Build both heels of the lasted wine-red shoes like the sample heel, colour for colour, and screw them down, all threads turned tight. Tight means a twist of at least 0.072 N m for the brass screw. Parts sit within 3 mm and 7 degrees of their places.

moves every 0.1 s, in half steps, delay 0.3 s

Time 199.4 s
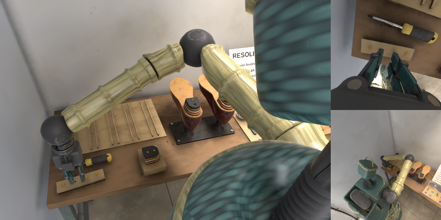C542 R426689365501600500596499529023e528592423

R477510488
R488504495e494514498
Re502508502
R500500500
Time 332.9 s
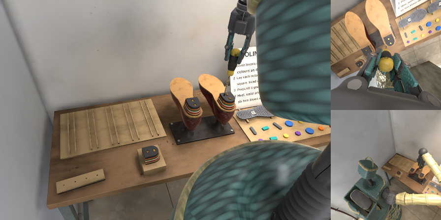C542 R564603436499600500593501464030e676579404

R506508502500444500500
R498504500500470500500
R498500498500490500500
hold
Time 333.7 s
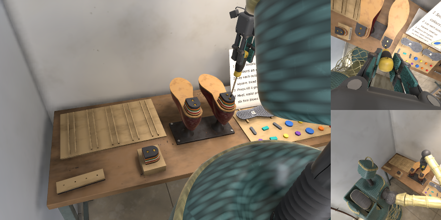C542 R570605438500600500591501541030e680584402

R496502498500582500500
R496500498502598500500e502494496
R496500496502602500500
R498500498502602500500
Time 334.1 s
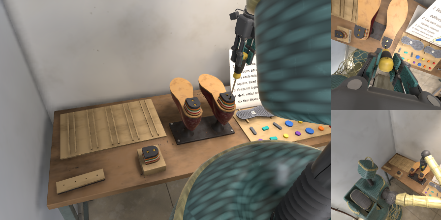C542 R570607438500600499596500528030e680584402

R498500498502602500500e502498498
R496500500502600500500
R496502500500600500500
R496502500502602500500
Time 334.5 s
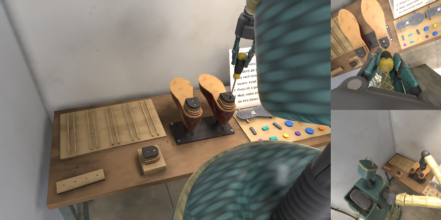C542 R570607437500600500589500454030e680582401

R498502500502602500500e500496498
R498502502502600500500
R498504502500602500500
R498504502500602500500e500496498
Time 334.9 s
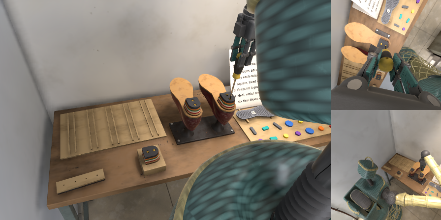C542 R569607437500600500531500405030e680580401

R498504500502602500500
R500504502500602500500
R500504502500600500500
R500504500500602500500e500496498
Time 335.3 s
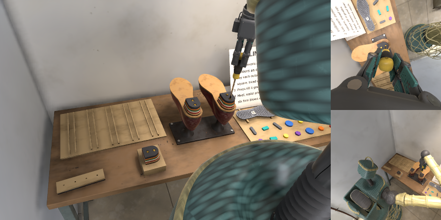C542 R569607437500600500455500411030e680579400

R500504500500602500500
R500504500500600500500
R500504500500592500500e500496498
R498504500500566500500
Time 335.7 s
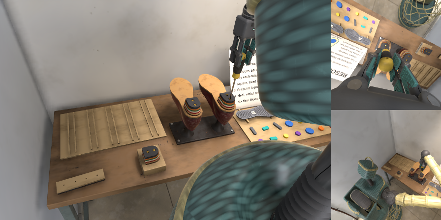C542 R569607438500600501405500468030e680577399

R498504500498544500500
R498504500498536500500
R500504500500534500500
R500504498500532500500
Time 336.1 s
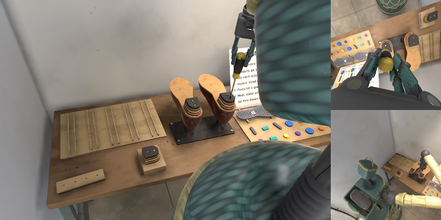C542 R569607438500600501405500533030e680576399

R500504500500532500500
R500504500500552500500
R500504500500580500500e500498498
R498500498500576500500
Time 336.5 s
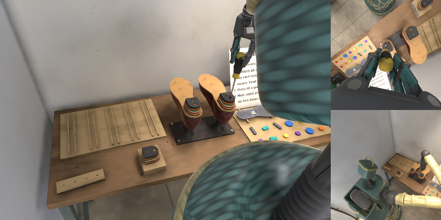C542 R569607438500600501418500557030e680575398

R498490500500538500500
R498484500500490500500
R498488498500442502500
R498496498498410500500e500510506
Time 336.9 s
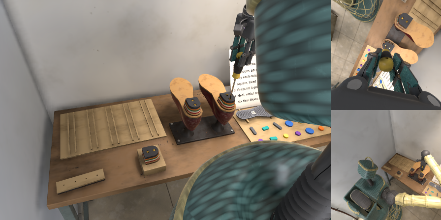C542 R569607438501600500454500589030e680573398

R498500498498400500500
R498500500500400500500
R498498498500400500500e500512506
R498498496500398500500
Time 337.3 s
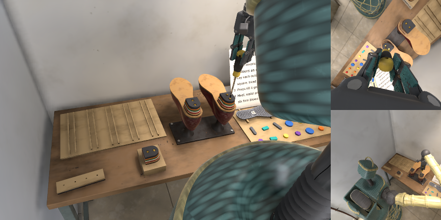C542 R569605438500600500426500567030e680574398

R498500498500398500500
R498500498500400500500e500512504
R498498498500400500500
R500498498500398500500
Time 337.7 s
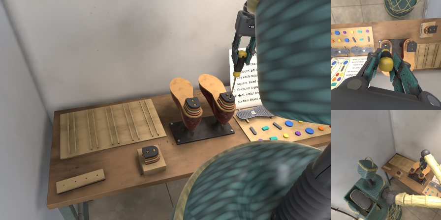C542 R569606438500600500400500496030e680576399

R500498498500398500500e500510504
R498500498500398500500
R498500498500398500500
R500498498500398500500e500512504
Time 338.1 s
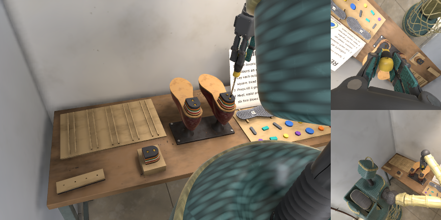C542 R569606438500600500431500427030e680578400

R500498498500400500500
R500500500500398500500
R500500500500398500500
R500498498500398500500e500512504
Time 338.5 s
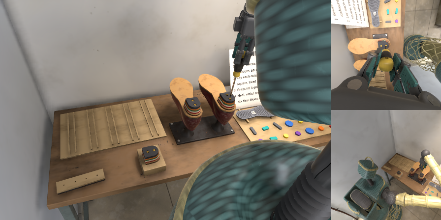C542 R569605437500600500502500400030e680580401

R500498498500400500500
R500500500500398500500
R500498500500398500500e498508504
R500498500500398500500
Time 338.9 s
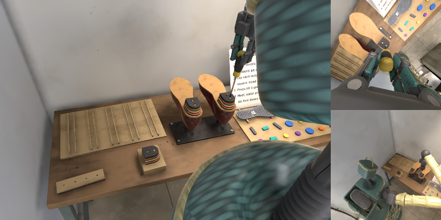C542 R569605438499600500572501430030e680582401

R498500500500400500500
R498498500500412500500e498510506
R500498500500450500500
R500500500
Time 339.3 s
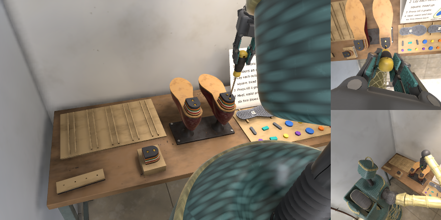C542 R570606438499600500600501501030e680584402

R498500498500498500500
R498498498
hold
hold
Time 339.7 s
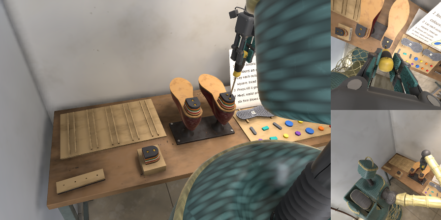C542 R570606438499600500591501541030e679585403

R500508500
R500516500500508498500
R500514498500542498500
R500504498500580500500
R500504496500598500500
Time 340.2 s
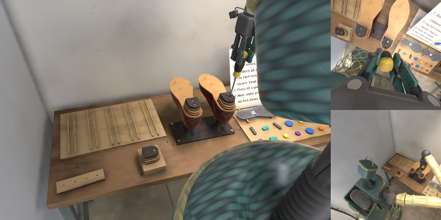C542 R570606438499600500591501541030e680585402

R498504498500602500500e502500498
R496504498500602500500
R496504500500602500500
R496504498500602500500
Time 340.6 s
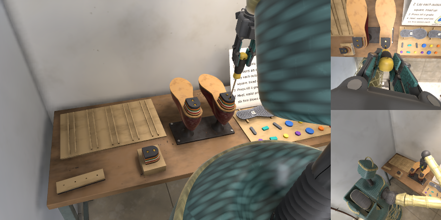C542 R570608438499600500600501492030e680584401

R496504498500602500500e500496498
R498504500500594500500
R498504500500568500500
R498504500500544500500
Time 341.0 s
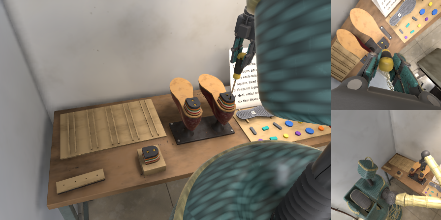C542 R570608437500600500565500424030e680582401

R498504500500536500500
R498504500500534500500
R498504500500532500500
R498504500500532500500e500504502
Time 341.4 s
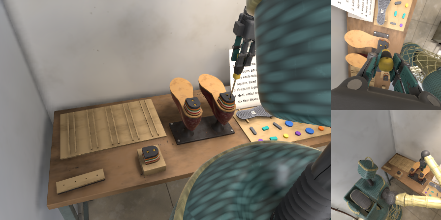C542 R569608437500600500517500401030e680581400

R498504500502548500500
R498504500502576500500
R498504502502596500500e500496498
R498504502500602500500
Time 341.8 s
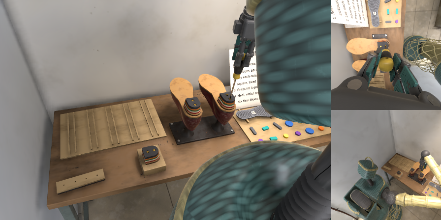C542 R569608437500600500491500400030e680581401

R498504502500602500500
R500504502502602500500e502494496
R500504500502602500500
R500504502500602500500
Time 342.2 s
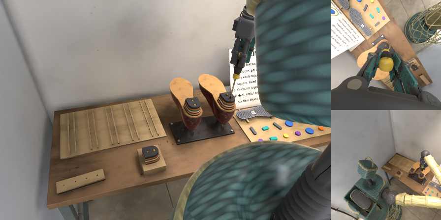C542 R569608438500600500431500427030e680579400

R500504502500602498500e500494498
R500504500500602498500
R500504500500602500500
R502504500500602500500e502496496
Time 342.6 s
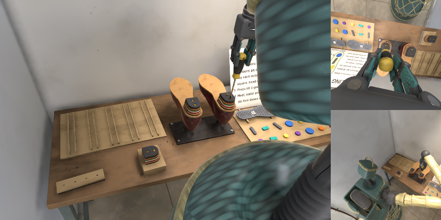C542 R569608438500600500400500496030e680577399

R500504500500604498500
R500500500500586498500
R500492498500546500500
R500486498500498500500
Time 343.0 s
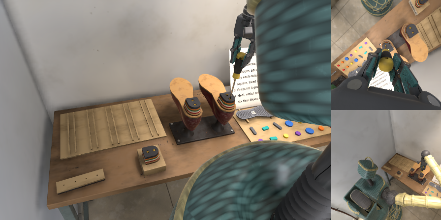C542 R569608438500600500426500568030e681575398

R498488498500446500500e496504506
R496494500500410500500e495510508
R496500500500400500500
R498498498500398500500
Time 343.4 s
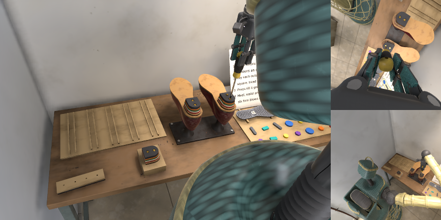C542 R570606438500600500454500589030e681574398

R498498498500400500500e498510506
R498498498500398500500
R498500498500398500500
R498500498500398500500e497514508
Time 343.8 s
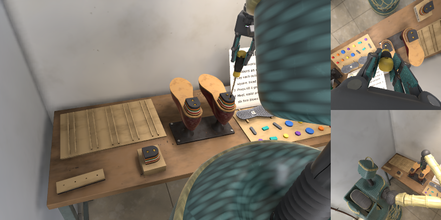C542 R569606438500600500407500536030e680575398

R498498498500400500500
R500500498500398500500
R500500498500410500500
R498498498500436500500
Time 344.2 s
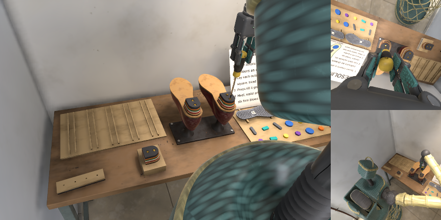C542 R569606438500600500408500461030e680578400

R498498498500458500500
R498498498500466500500e500510504
R500498498500466500500
R500500500500466500500
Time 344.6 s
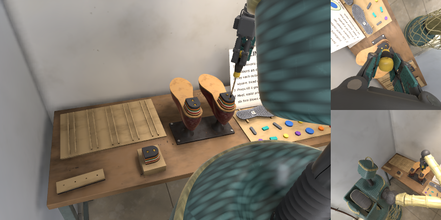C542 R569606438500600500451500413030e680579400

R500500500500466500500
R498498498500446500500
R498498498500418500500
R500500498500404500500e500512504
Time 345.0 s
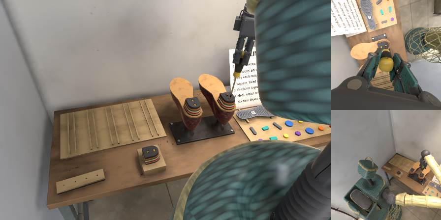C542 R569606438499600500475500403030e680580401

R500500498500400500500
R500498498500398500500
R500498498500398500500
R500498500500400500500e500512504
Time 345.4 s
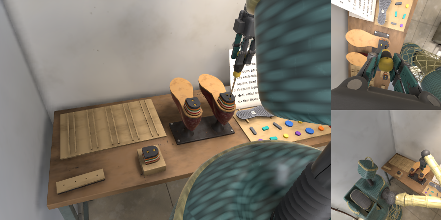C542 R569606438500600500531500405030e680581401

R500500500500398500500
R500500500500398500500
R500498500500398500500e498506504
R498498500500400500500
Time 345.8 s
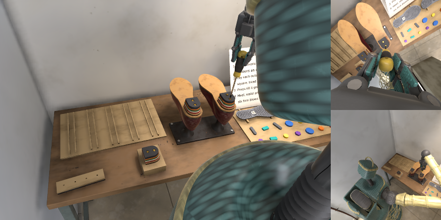C542 R570606437499600500589500454030e680583402

R498500500500430500500
R498498500500472500500
R500498498500494500500
hold
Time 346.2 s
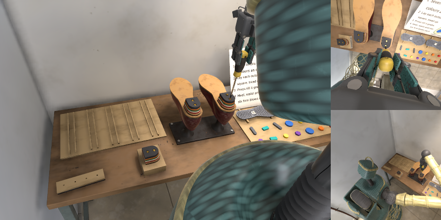C542 R570606438500600500596500529030e680585402

hold
R498506500
R496514500
R498514500500530500500e498506502
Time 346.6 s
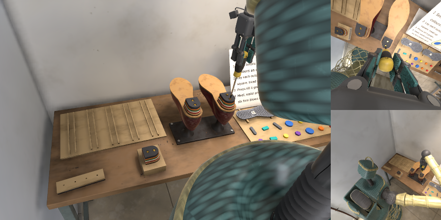C542 R570606438500600500591500541030e680585402

R498506498500572500500e502506500
R500504498500596500500
R498504498500602500500
R498504498500604500500
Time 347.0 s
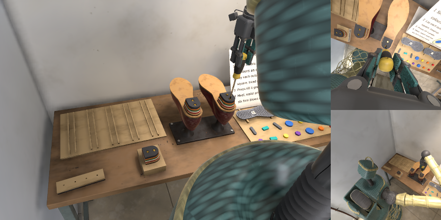C542 R570608438500600500595500533030e680585402

R498504498500604500500e500496498
R498504498500596500500
R498504500500572500500
R498504500500546500500
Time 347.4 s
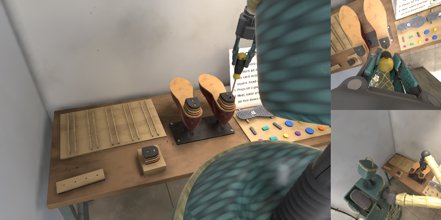C542 R570608437499600500592500460030e680584401

R498504500500536500500
R498504500500534500500
R498504500500534500500
R498504500500534500500e498504502
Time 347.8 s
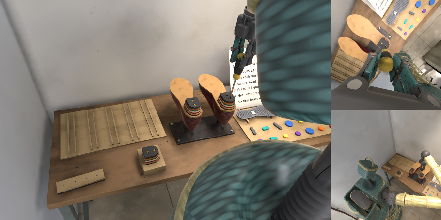C542 R570608437499600500557501418030e680583401

R498504500500546500500
R498504500500574500500
R498504500500596500500
R498504500500602500500e500496498
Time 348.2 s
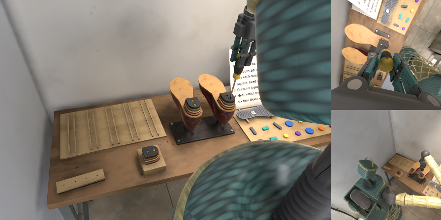C542 R569608437500600500534500406030e680582401

R498504500500602500500
R498504500500602500500
R498504500500602500500e500494498
R498504500500602500500
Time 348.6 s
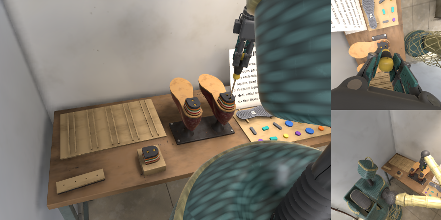C542 R569608437500600500470500405030e680581400

R498504502500604500500
R500504502500602500500e500496498
R500504500500604500500
R500504500500604500500
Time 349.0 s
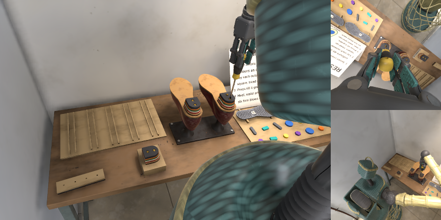C542 R569608438500600500412501453030e680579400

R500504500500602500500e502494496
R500504500500594500500
R500504500500568500500
R500504500500546500500
